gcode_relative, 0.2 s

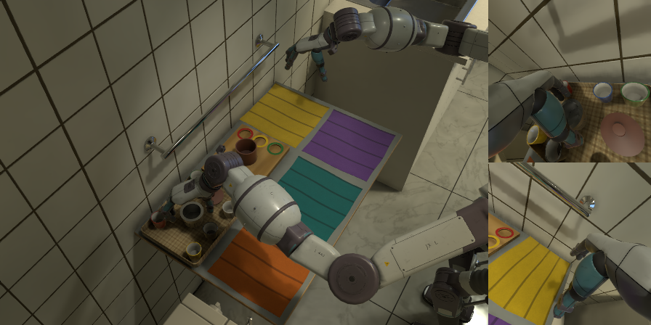R 833 -159 167, 0 0 -100, 100 0 0, 119, tips 21 -14 152, 30 130 154, 6 130 155. L 893 492 57, -1 0 -100, -77 -64 1, 96, tips 21 0 153, 30 -116 155, 6 -116 155. Base. Camera 310 1066 1278, 35 -52 -78, -85 -52 -2

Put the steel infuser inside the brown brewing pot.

T2 G91 G1 X-0.3 Y0.1 Z-1.1 A0.0 B0.0 C0.0 S96.3
T2 M100 (thumb) 0.0 -1.0 0.0
